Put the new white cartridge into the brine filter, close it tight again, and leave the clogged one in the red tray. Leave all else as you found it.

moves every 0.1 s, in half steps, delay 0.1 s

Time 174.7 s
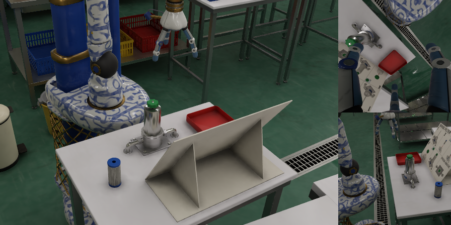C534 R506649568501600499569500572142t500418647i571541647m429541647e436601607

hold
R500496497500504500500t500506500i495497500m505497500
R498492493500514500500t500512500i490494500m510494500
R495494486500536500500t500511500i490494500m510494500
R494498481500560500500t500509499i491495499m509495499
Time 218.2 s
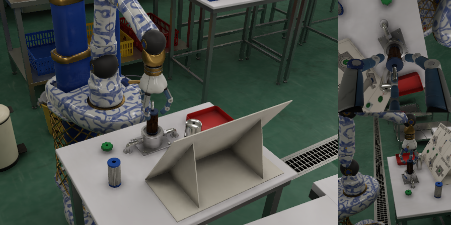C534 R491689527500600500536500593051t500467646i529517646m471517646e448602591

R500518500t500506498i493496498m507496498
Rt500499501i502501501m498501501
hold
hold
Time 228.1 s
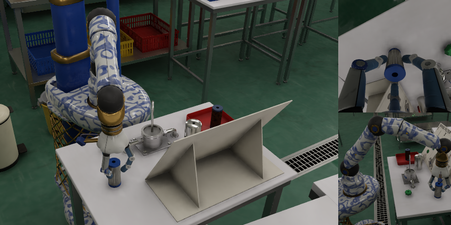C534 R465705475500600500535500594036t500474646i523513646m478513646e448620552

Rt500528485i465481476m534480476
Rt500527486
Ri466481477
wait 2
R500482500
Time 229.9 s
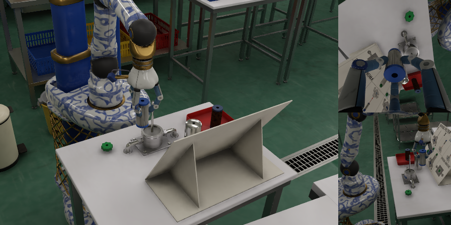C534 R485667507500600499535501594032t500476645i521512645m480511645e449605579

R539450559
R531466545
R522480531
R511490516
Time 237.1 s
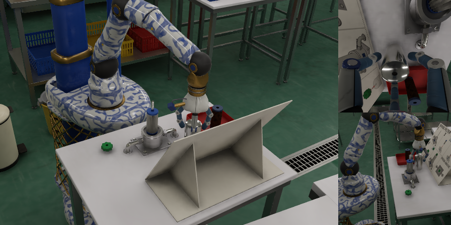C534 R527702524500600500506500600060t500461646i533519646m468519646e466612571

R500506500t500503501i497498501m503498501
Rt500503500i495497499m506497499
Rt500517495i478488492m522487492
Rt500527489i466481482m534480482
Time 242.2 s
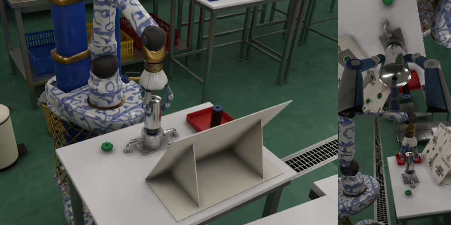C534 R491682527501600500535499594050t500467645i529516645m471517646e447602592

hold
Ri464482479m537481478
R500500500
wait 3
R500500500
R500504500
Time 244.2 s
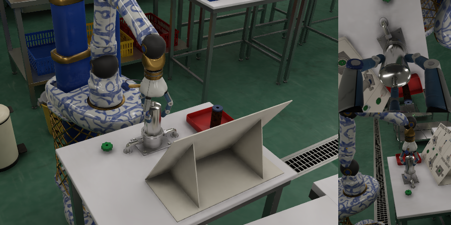C534 R491690527501600500535499594050t500467645i529517645m471517646e448602591

R500508500
R500508500
R500498500
hold
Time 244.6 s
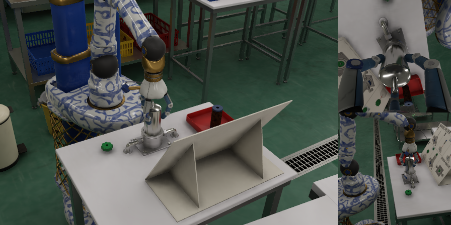C534 R492691527501600500535500594050t500467645i529517645m471517646e448602590

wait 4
Rt500520493i471486486m530486486
Rt500507498i489495497m511495497
Rt500499500i500500501m500500501
R500498500t500499500i501500500m499500500
Rt500499500i501501500m499501500
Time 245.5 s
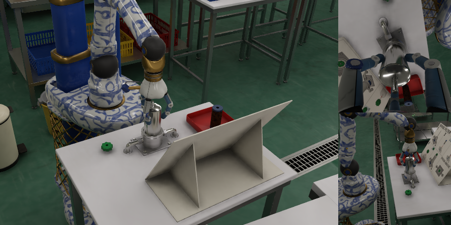C534 R492691527501600500535499594055t500464646i531518646m469518647e448602590

R500498500t500498499i501501499m499501499
R500484500500506500500t500494500i505503500m495503500
R500466500500516500500t500492501i507504500m493504500
R500448500500536500500t500494501
R498436499500556500500t500502501i498499500m503498500
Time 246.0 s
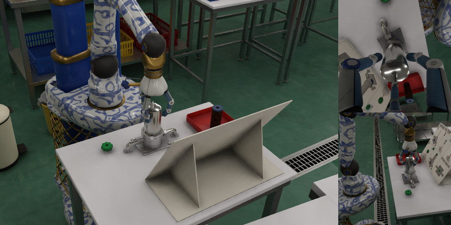C534 R492687527501600500541499591065t500459646i535520646m465520646e447602591

R492442497502564501500m504497500
R484458495502566501500
R467482488500566503500t500505500i496498500m504498500
R448504483500566503500t500503500i497498500m504498500
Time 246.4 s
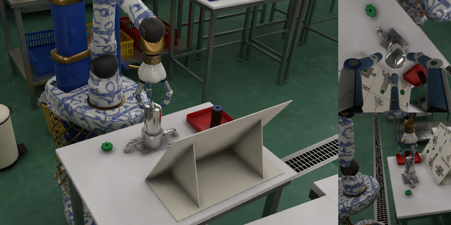C534 R490675527501600500578499563062t500461646i534519646m467519646e446601594

R434528478500566500500t500513497i484491496m516491495
R427546478500562500500t500501500i499500500m501499500
R427558478500550503500t500499501i502501501
R429564478500536503500
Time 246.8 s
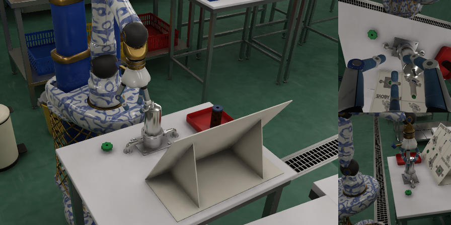C534 R474682522501600500599499513044t500468646i525515645m475514645e444601594

R434568478500518500500
R437568481
R445568484
R455562487
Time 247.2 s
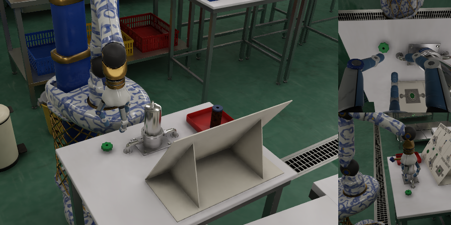C534 R461695518501600501600499501054t500465647i530518647m470517646e443602590

R470548490
R484534495
R494516498
hold
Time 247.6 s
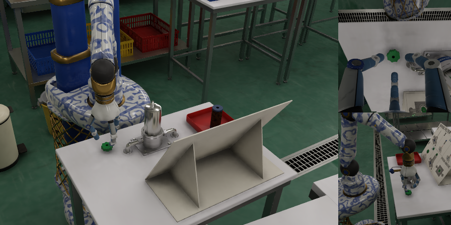C534 R454707516501600501600499501054t500465647i530518647m470517646e444603584

hold
hold
R500500500
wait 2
R499518502
R497536500t500503500i498499500m502499500
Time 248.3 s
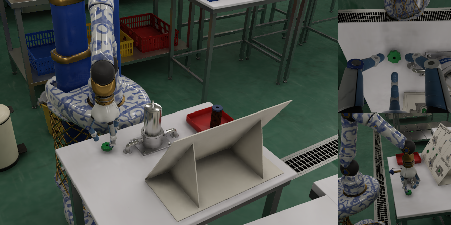C534 R454707516500600500600500501054t500465647i530518647m470517646e444603584

R498538499t500505499i495497499m504498499
R499532502t500512497i486492496m513492496
R499520502t500504500i497498500m503498500
Rt500503501i498499501m502499501
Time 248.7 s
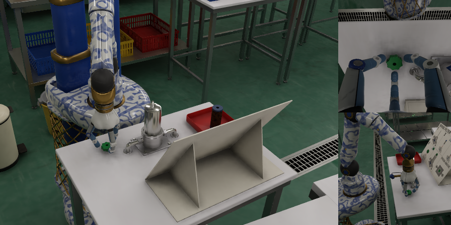C534 R453715516500600501600500501043t500471646i525515645m475515645e445604580

Rt500503500i496498500m503499500
R500500500t500517493i480488490m520489490
Rt500527486i467481479m532481479
Rt500528484i466480476m534481476
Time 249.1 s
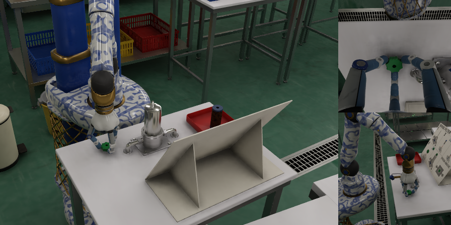C534 R453716516500600500600500501033t500476646i521512645m479512645e445605579

Ri467481477m533481477
Rt500527485
hold
hold
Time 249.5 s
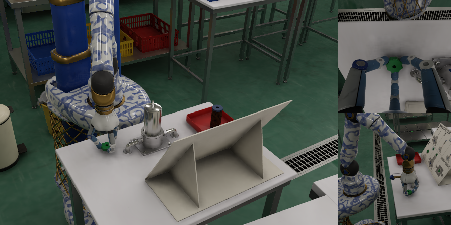C534 R453716516500600500600500501031t500476645i520512645m480512645e445605579

R500482500
R503460500
R509438502
R518422506
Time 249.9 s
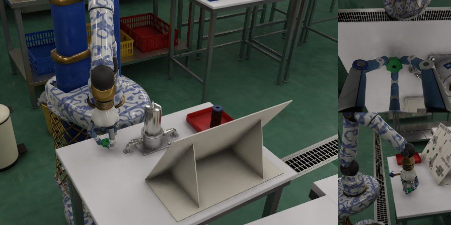C534 R454710516500600500600500501031t500476645i520512645m480512644e444604582

R530414513
R542416517500496500500
R545426516500480500500
R542438517502460501500
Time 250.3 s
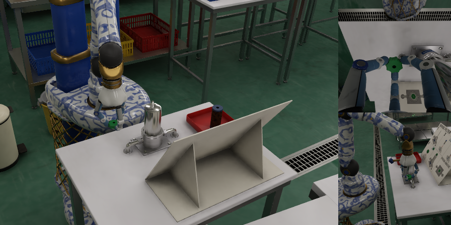C534 R461692519500600499600500505031t500476645i520512645m480512644e443602592

R542442517502442501500
R541444515501430498500
R541444515501426498500m532480478
R542446517501426498500
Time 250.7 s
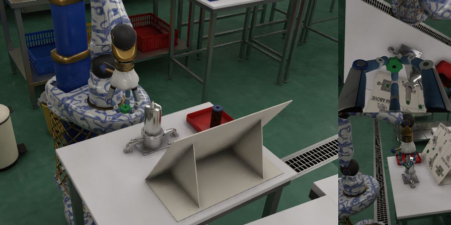C534 R471677523500600499583500555031t500476645i520512645m480512645e442601597

R544450518501426498500
R544454518500426500500
R545464516500426500500
R545474516501426498500
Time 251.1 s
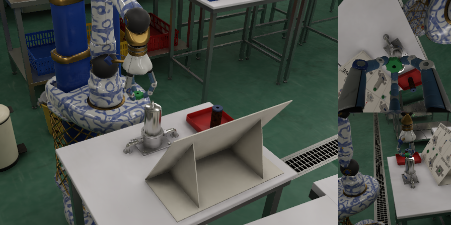C534 R480668526500600499546501589031t500476645i520512645m479512645e443601598

R544484515503430500500
R542492514500438500500
R536498512500460500500
R527500510501482498500
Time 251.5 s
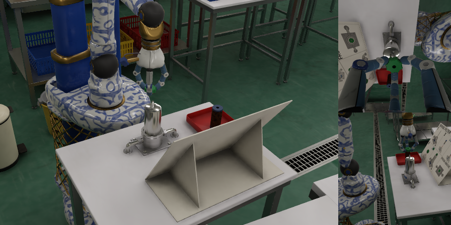C534 R490665530500600500498500600031t500476645i520512645m479512645e445601597

R515500504
R504500501
hold
R500500500
hold
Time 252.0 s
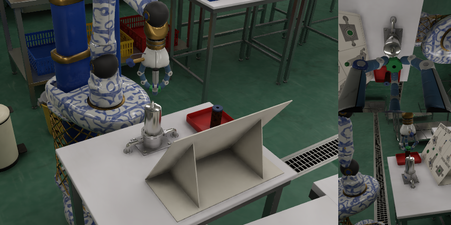C534 R492665531500600500494500600031t500476645i520512645m479512645e445601596

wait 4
R496512492
R492524484
R494526485
R494522491
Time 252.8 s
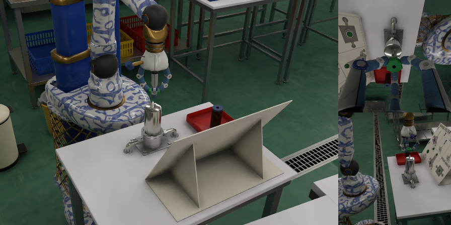C534 R492668529500600500494500600031t500476645i520512645m479512645e446601595

hold
R498502499
hold
hold
R500502500t500526486i468480477m532479477
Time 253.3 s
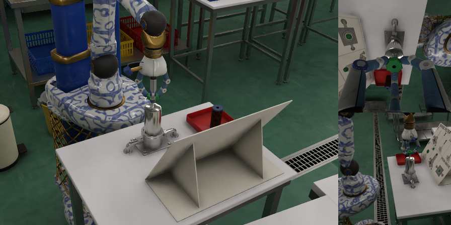C534 R491670528500600500494500600031t500476645i520512645m479512645e446601594

R500506500
R500510500
R500510500
R500510500
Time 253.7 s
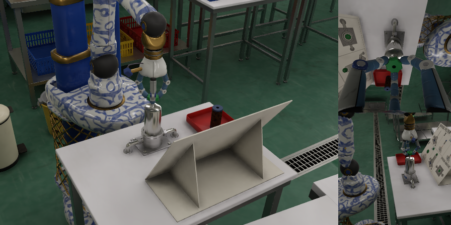C534 R491672528500600500494500600031t500476645i520512645m479511645e446601594

R500510500
R500510500
R500510500
R500510500
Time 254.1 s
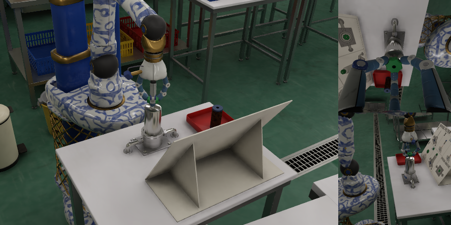C534 R491674528500600500494500600031t500476645i520512645m479511645e446602594

R500510500
R499510502
R500510500
R500500500
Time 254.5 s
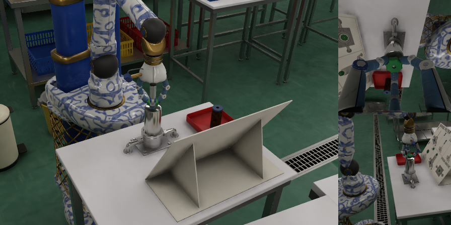C534 R491676528500600500494500600031t500476645i520511645m479511645e446602594

hold
R500500500
hold
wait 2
R500500500500546500500
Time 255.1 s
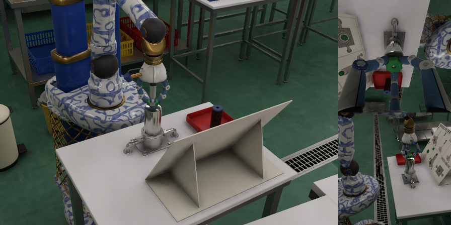C534 R491676528500600500494500600031t500476645i520511645m479511645e446602594

R501500498499594502500
R501500498499610502500
R501500498500610500500
R501500498500610500500
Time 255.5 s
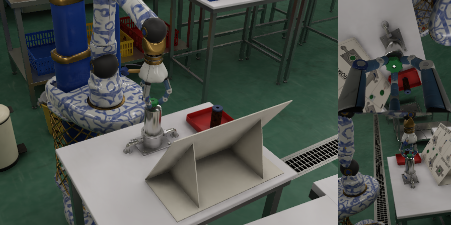C534 R491676528500600500548501588031t500476645i520511645m479512645e446602594

R500500497500610500500
R500500497500610500500
R498502496500610500500
R498502496500610500500
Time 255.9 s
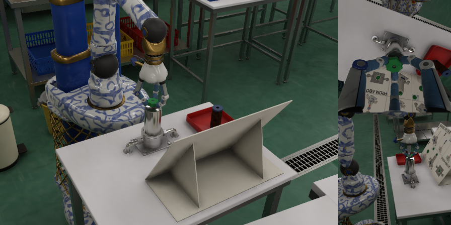C534 R491676528500600500598500522031t500476645i520511645m479512645e447602594

R498500496500610500500
R498500496500610500500
R497502498500612500500
R497502498500610500500
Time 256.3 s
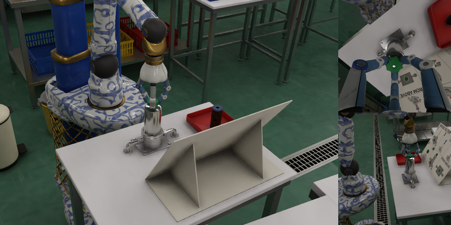C534 R491676527500600500581500441031t500476645i520511645m480512644e447602594

R497500498500610503500
R497500500500610503500
R497502500500610500500
R497502500500610500500
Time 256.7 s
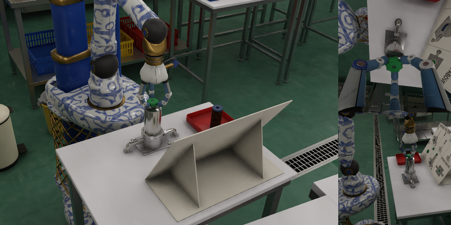C534 R491676527500600500499500400031t500476645i520511645m480512644e447602594

R497500500500610500500
R497500500499610502500
R499502502500610503500
R499502502502610501500
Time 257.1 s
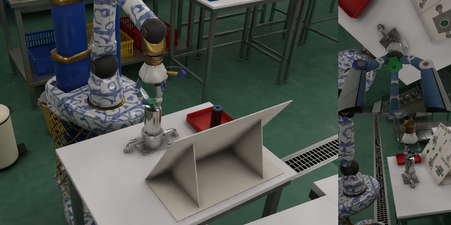C534 R491677527500600500432500427031t500476645i520511645m480512644e447602594

R499502502500610500500
R499502502500610500500
R500502500500610500500t500521490i474486484m524483484
R502502501500610503500t500507497i490495496m509494496
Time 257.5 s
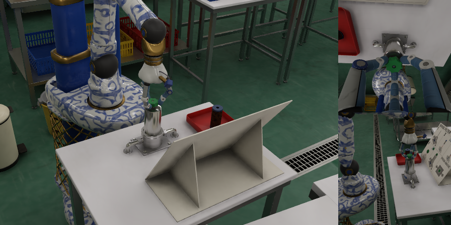C534 R491677527501600500400501503031t500476645i520511645m480512644e447602594

R502502501500602503500t500499500i501500500m500500501
R503502500500564500500t500499500i501500500m499501500
R501502498500514500500t500498500i501500500m499500500
R500502500500454500500t500498500i501501500m498500500
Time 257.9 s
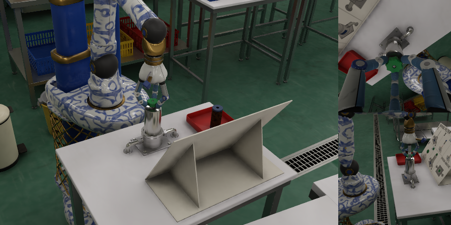C534 R491677527500600500425500567035t500474645i523512645m478514645e447602594

R500500500501408498500t500497500m498500500
R500500500501390498500t500498500
R500500500500386500500
R500498500500386500500t500501500
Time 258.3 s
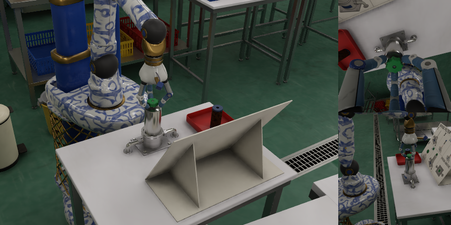C534 R491677527500600500400500505040t500471645i524513645m476514645e447602594

R500498500501386498500t500500501i502501500
R500500500501386498500t500499500m499501500
R500500500500386500500t500498501i503502501m498501501
R500500500500386500500t500498501m497502501
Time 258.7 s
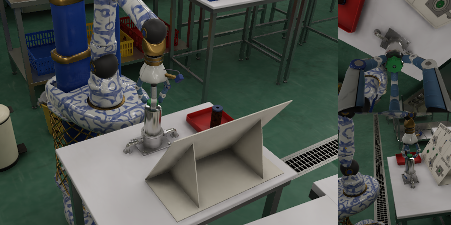C534 R491677527500600500433500426041t500471646i525514645m475514645e447602594

R500500500501386498500t500498501
R498500499501386498500i501501500
R500500500500388500500t500499500i501501500
R500500500500388500500
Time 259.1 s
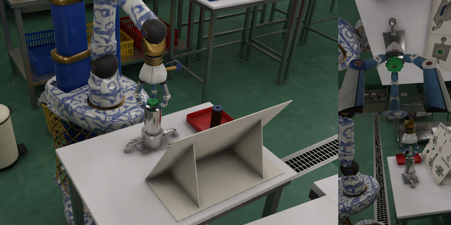C534 R491677527500600500503500400046t500469647i527515646m473516646e447602594

R500500500501386498500
R500500500501386498500
R500500500500386500500
R500500500500386500500
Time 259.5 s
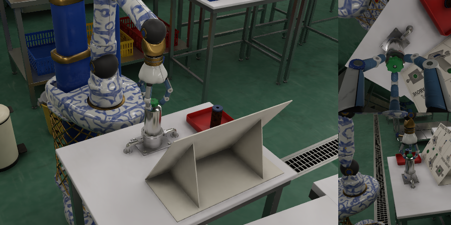C534 R491677527500600500585500447047t500468647i527516646m473516646e447602594

R500500500500388500500
R500498500500388500500
R500498500500386500500
R500500500501386498500
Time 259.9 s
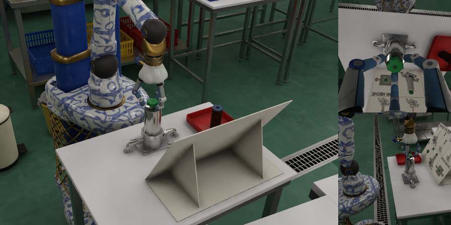C534 R491677527500600500595500531047t500468647i527516646m473516646e447602594

R500500500501386498500
R500500500498386499500
R500500500498386499500t500503500i498499500m502499500
R500500500500386500500t500505500i496498500m504498500
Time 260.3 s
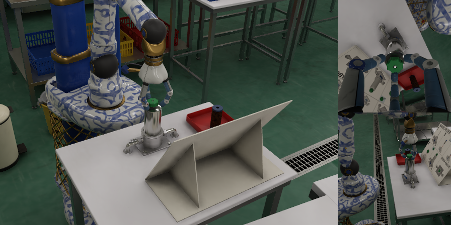C534 R491677527500600500536500593047t500468647i527516646m473516646e447602594

R500500500500396500500t500505500
R500500500500436500500t500505500i496498500m504498500
R500498500500478500500t500504500i496498500m504498500
Rt500501500i499499500m500499500
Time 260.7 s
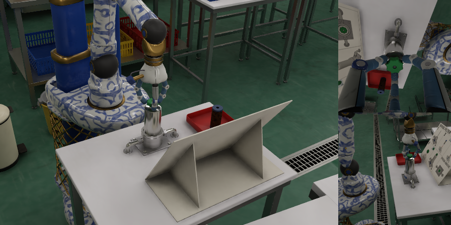C534 R491677527500600500477500597038t500474647i524514646m477514646e447602593

R500500500t500511495i486492494m514492494
R500500500500508500500t500521490i475485485m525485485
R500500500500548500500t500523488i473484483m528484483
R500498500500592500500t500521490i475486485m526484484
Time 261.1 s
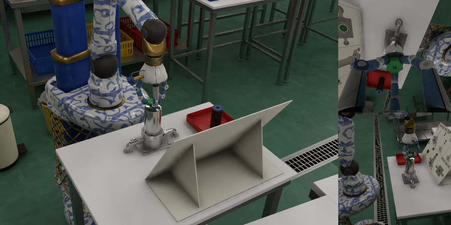C534 R491677527500600500478500597032t500476646i521512646m479513646e447602593

R500498500500612500500t500520490m524484485
R500498500499614502500i474488485
R500498500499614502500
R500498500500614500500
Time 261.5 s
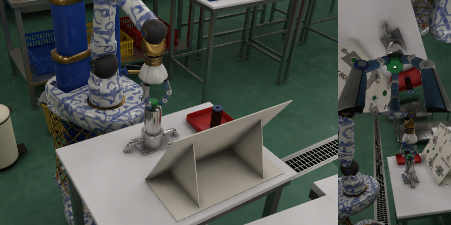C534 R491677527500600500562500579031t500477646i521511645m480513645e447602594

R501498498500614500500
R501498498500614500500
R501498498500614500500
R501498498500614500500
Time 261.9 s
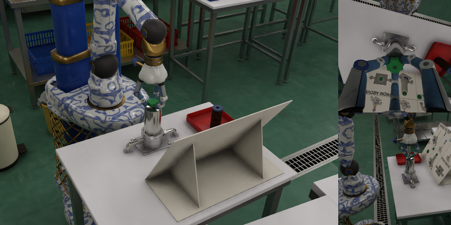C534 R491677527500600500599500513031t500477646i521511645m480513645e447602594

R501498498500614500500
R500498497500614500500
R500498497502614501500
R500498497502614501500
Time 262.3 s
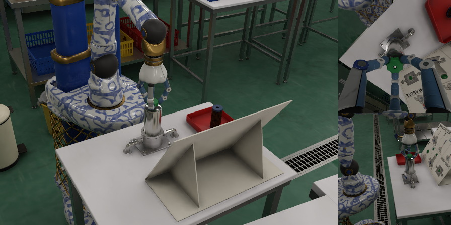C534 R491677528500600500566500425031t500477646i521511645m480513645e447602594

R500498497499612502500i473489485m524483485
R498498499499612502500
R498498499500614500500
R497498498500614500500
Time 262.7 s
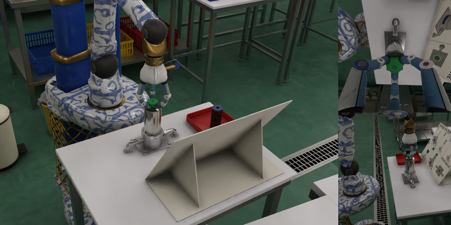C534 R491677528500600500485500401031t500477646i521512645m479512645e447602594

R497498498499614502500
R498498499499614502500
R498498499500614500500
R497498500500614500500
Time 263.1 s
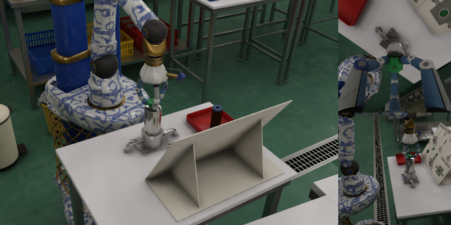C534 R491677527500600500414500448031t500477646i520512645m479512646e447602594

R497498500500614500500
R497498500499614502500t500516493i480492490m519487489
R497498500500614503500t500505498i493497497m507495497
R499498502500606500500t500499500i501500500m500501500
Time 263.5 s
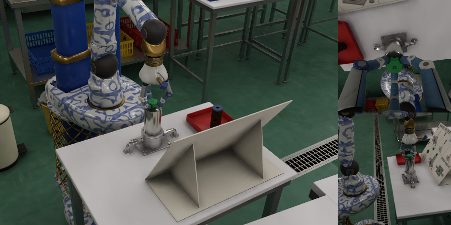C534 R491677527500600500403500523032t500477646i520512645m479512646e447602594

R499498502500566500500t500499500i501501500m499501500
R500500500500514500500t500499500i501501500m499501500
R500500500500454500500t500499500i501502500m498501500
R500500500500408500500t500496500i503503500m496502500
